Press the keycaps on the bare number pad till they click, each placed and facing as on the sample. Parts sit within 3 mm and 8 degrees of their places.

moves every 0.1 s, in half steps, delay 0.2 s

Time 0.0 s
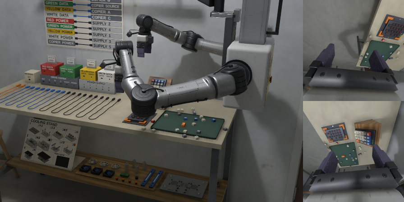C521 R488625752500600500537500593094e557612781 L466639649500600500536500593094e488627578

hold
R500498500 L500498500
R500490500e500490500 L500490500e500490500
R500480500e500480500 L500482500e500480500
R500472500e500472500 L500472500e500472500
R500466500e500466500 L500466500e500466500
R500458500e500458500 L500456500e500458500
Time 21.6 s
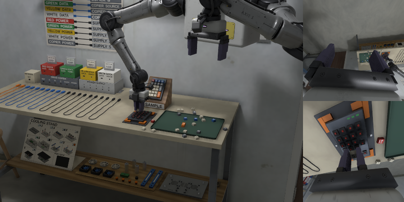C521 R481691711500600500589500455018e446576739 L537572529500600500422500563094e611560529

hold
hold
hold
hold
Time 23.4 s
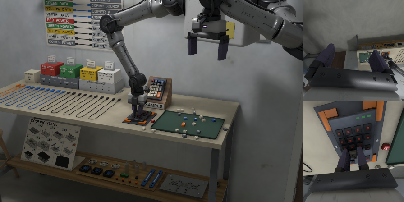C521 R480696712500600500593500464023e446579736 L537572529500600500422500563094e611560529

R500492500
R502484500
R514482496
R527484490
R521496491
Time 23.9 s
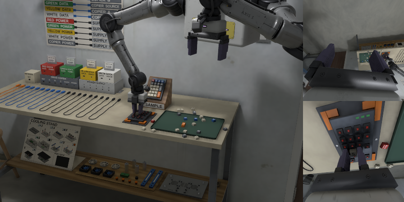C521 R480694712500600500593500464023e446578737 L537572529500600500422500563094e611560529

R508510497
R500516500
R500514500
R500508500
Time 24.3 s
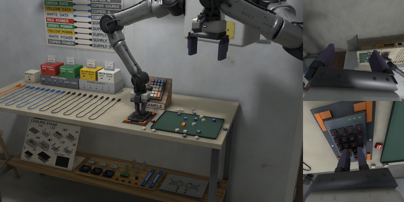C521 R483694710500600500593500464023e446579737 L537572529500600500422500563094e611560529

hold
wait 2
R500494500500500500505
R504482497500502500500
R519478493500506500500
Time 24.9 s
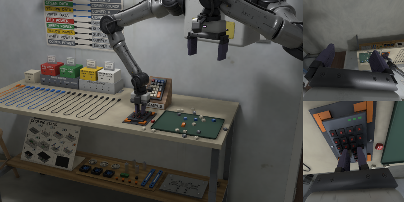C521 R483694710500600500593500464022e446580736 L537572529500600500422500563094e611560529

R539482488500510500500
R570488480500518500500
R593492472500526500500
R609496468500530500500
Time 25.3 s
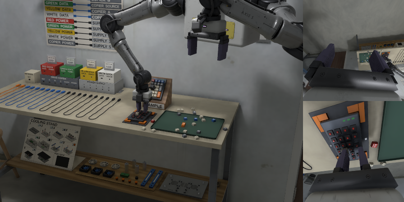C521 R487691709500600500592500460027e446580737 L537572529500600500422500563094e611560529

R612500466500530500500
R614500465500530500500e539588464
R614500465500532500500e547590463
R614500465500532500500
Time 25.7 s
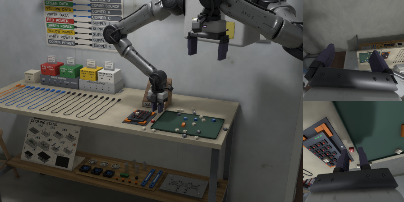C521 R509690702500600500581500442027e451594732 L537572529500600500422500563094e611560529

R614502467500530500500
R609506468500530500500
R601512471500528500500
R579518476500522500500
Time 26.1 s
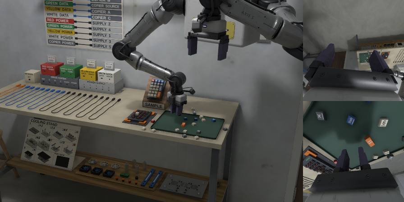C521 R534690695500600500566500425027e464613725 L537572529500600500422500563094e611560529

R558522483500516500500
R535524489498510500500
R520520495
R508510499
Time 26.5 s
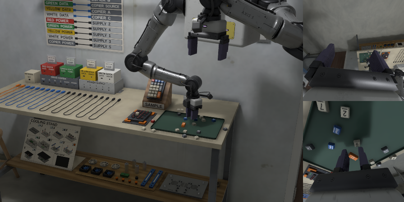C521 R551693690500600501552501414027e479626721 L537572529500600500422500563094e611560529

hold
hold
hold
hold
R500514498
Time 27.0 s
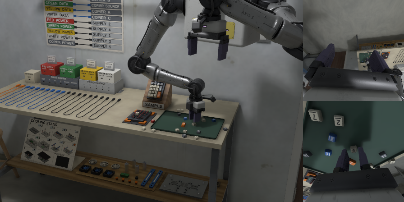C521 R554696689500600500550500413027e482628720 L537572529500600500422500563094e611560529

R500526498
R500526498500498498500
R500520500
R500514500
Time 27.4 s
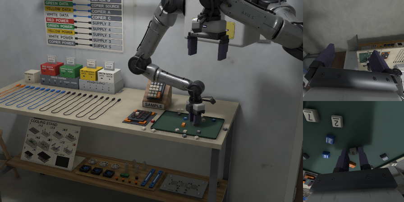C521 R554699689500600500550500414027e483628720 L537572529500600500422500563094e611560529

R500506500500500500487
hold
hold
hold
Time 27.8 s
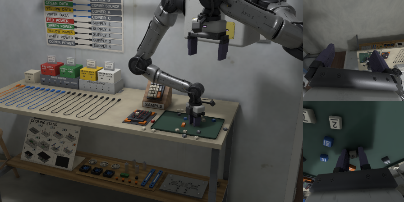C521 R554702689500600500551500414027e483628719 L537572529500600500422500563094e611560529

hold
hold
R500498500
R500486500500500500496
R498474502
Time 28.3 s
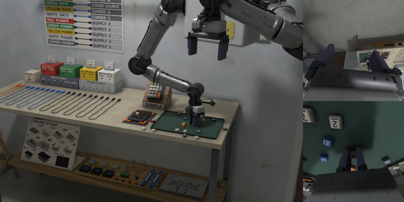C521 R554702689500600500551499414018e483628719 L537572529500600500422500563094e611560529

R481462507500496500500
R459458512502490500500
R430464520502480502500
R409474527500474502500e419438516
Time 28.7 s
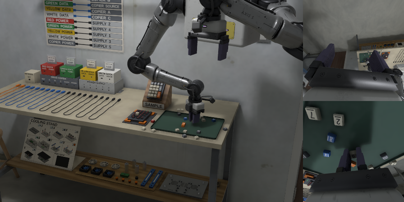C521 R553697689500600500552499415018e480627721 L537572529500600500422500563094e611560528

R393486532500472500500e414424521
R386494533500470500500e419416526
R386498535500470500500e429412528
R388500534500470500500
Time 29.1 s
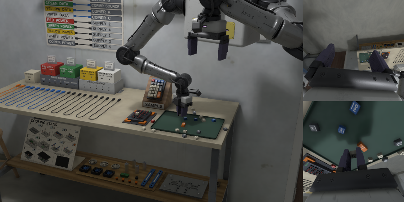C521 R534691695500600500566500425018e465614724 L537572529500600500422500563094e611560529

R388502534500468500500
R387502532500470500500
R391502532500472500500
R401504530500474500500
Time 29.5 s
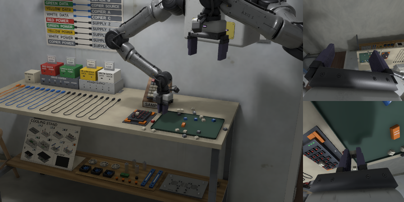C521 R510690702500600500581500442018e451595731 L537572529500600500422500563094e611560529

R421506524500478500500
R444508516500484500500
R465508509500490500500
R481506507500494500500
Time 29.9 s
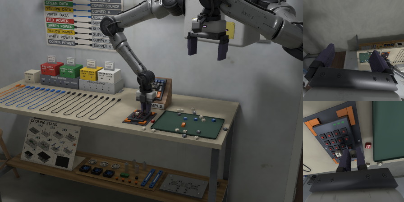C521 R489691708500600500591500459018e446581736 L537572529500600500422500563094e611560528

R490504503
hold
hold
hold
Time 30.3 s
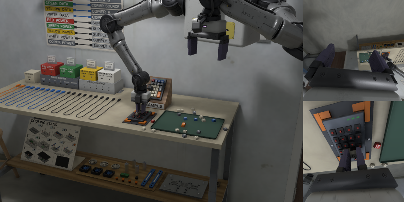C521 R484693710500600500593500464018e446579737 L537572529500600500422500563094e611560528

hold
R500504500
R500508498
R500508498
R500504498500500500514
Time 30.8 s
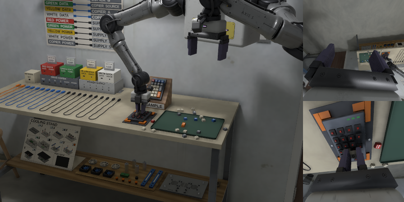C521 R484693710500600500593500464018e446579737 L537572529500600500422500563094e611560529

R500502500500500500505
hold
hold
hold
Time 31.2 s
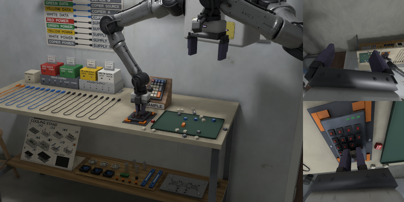C521 R484694710500600500593500463018e446580736 L537572529500600500422500563094e611560529

hold
R502498500
R513490494
R525486490
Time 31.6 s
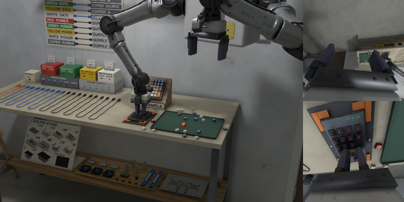C521 R484694710500600500593500463023e446580736 L537572529500600500422500563094e611560529

R521496493
R510508497
R500514500
R498514500
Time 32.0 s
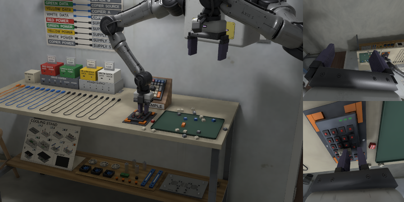C521 R488693708500600500593500464023e446581736 L537572529500600500422500563094e611560529

R500510500
hold
hold
R500494500500500500505
R504482497500502500500
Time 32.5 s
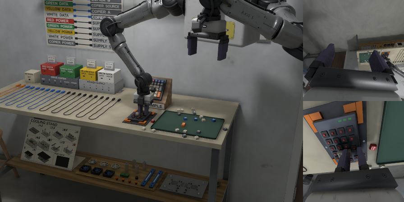C521 R488694708500600500593500463023e446583735 L537572529500600500422500563094e611560529

R519478489500514500500
R539482476500528500500
R568488456500548500500
R591492442500564500500e519566467
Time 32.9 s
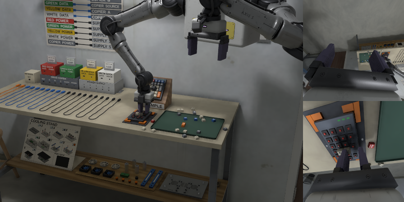C521 R489691707500600500592500460028e446582736 L537572529500600500422500563094e611560528

R606496434500572500500e530586459
R611500429500578500500e545596459
R615500429500580500500e559602461
R615500429500580500500
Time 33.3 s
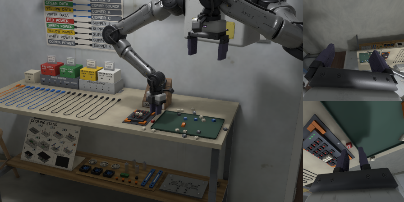C521 R507690696500600500566500425028e451595730 L537572529500600500422500563094e611560529

R613500429500578500500
R611502431500578500500
R608506434498576500500
R598510439498570500500
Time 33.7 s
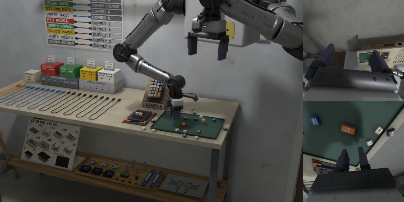C521 R531690681500600501513501401028e466616722 L537572529500600500422500563094e611560529

R578518450500556500500
R555524464500540500500
R535524479500524500500
R519520489500514500500
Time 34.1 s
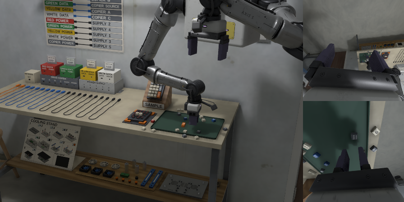C521 R552692668500600500463500407028e488631717 L537572529500600500422500563094e611560529

R507510495
R502502498
R500500500
hold
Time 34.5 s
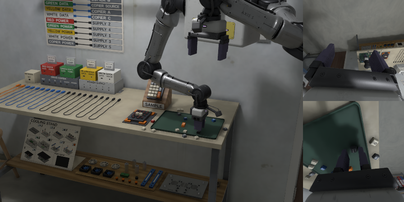C521 R557696664500600501451500413028e495634715 L537572529500600500422500563094e611560529

hold
R500512500
R500524500
R500526500
R500522500
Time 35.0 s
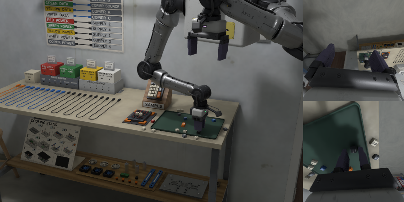C521 R557697664500600500452500412028e495635715 L537572529500600500422500563094e611560529

R500514500
R500506500498500500487
hold
hold
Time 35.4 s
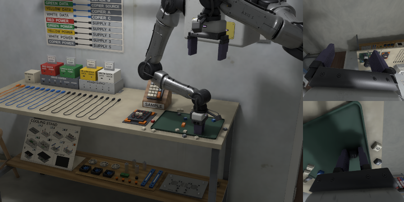C521 R557702664500600500452500412028e496635715 L537572529500600500422500563094e611560529

hold
hold
hold
R500498500
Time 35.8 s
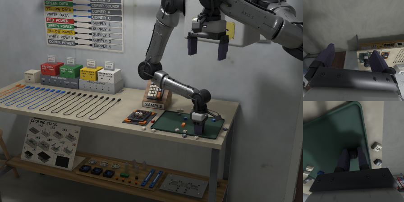C521 R557702664500600499452499412020e496635715 L537572529500600500422500563094e611560529

R500486500e493498495
R498472502502500500496
R482462513
R462458528500498500500
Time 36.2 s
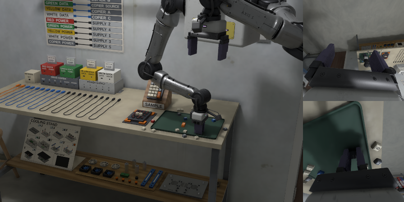C521 R557701664500600500452500412018e495635715 L537572529500600500422500563094e611560529

R432464548
R412474563500496500500
R397486573500494500500
R394494578
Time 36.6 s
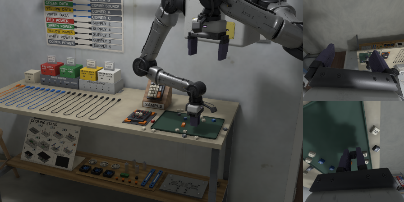C521 R549692670500600500453500412018e487630721 L537572529500600500422500563094e611560529

R392500578500496500500
R392500578500494500500
R390500579500494500500e434400548
R392500578500496500500e443400541
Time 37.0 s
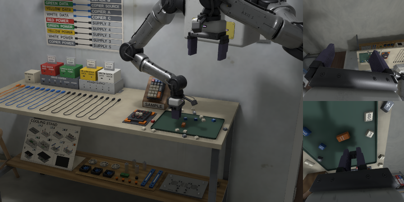C521 R527690686500600500456500410018e469613735 L537572529500600500422500563094e611560529

R392502578500496500500
R394500578500494500500
R398502575500494500500
R405504570500496500500
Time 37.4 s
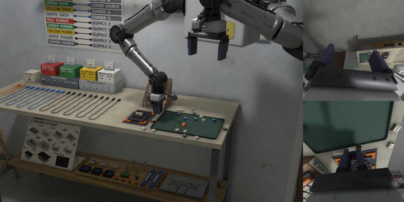C521 R504690703500600500459500409018e457591745 L537572529500600500422500563094e611560529

R425506555500496500500
R445508540
R467508523
R482506513
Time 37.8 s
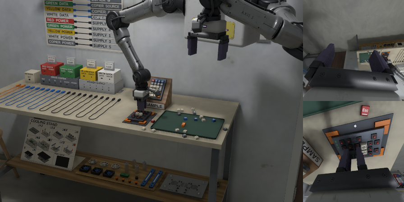C521 R484691718501600500463500407018e453576750 L537572529500600500422499563094e611560529

R493504505
hold
hold
R500500500
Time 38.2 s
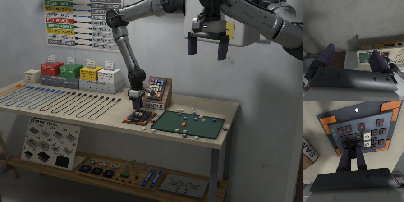C521 R479693722501600500463500407018e453574750 L537572529500600500422500563094e611560529

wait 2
R500504500
R502506500
R502512500
R500514500
R500512500
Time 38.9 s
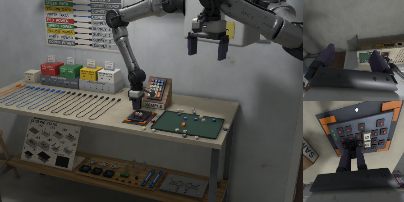C521 R479693721501600500463500407018e453575750 L537572529500600500422500563094e611560529

R500506500500500502515
R500502500500500502504
hold
hold
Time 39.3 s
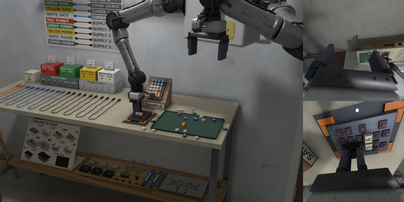C521 R479696722500600500463500407018e453577750 L537572529500600500422500563094e611560529

hold
hold
hold
R500492500
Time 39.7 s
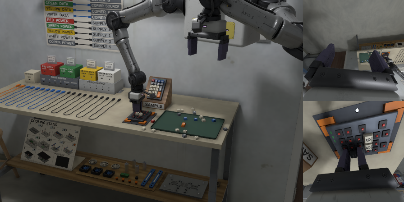C521 R479696721500600500463500407022e453577750 L537572529500600500422500563094e611560529

R500484498
R494482487
R490486473
R493498477
R497508492
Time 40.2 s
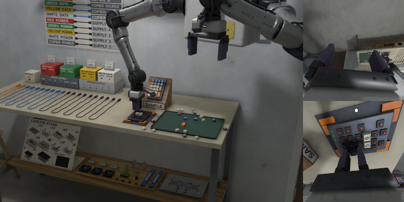C521 R479693721500600500463500407022e453575750 L537572529500600500422500563094e611560528

R500514500
R500514500
R500510500
hold
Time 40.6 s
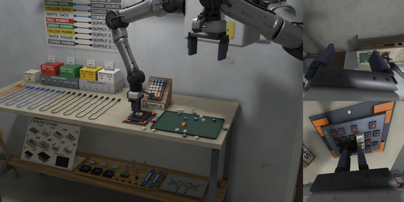C521 R477694718500600500463500407022e452576749 L537572529500600500422500563094e611560529

hold
R500494500500498500505
R504482499500500500500
R522478497500510500500
R545482491500522500500
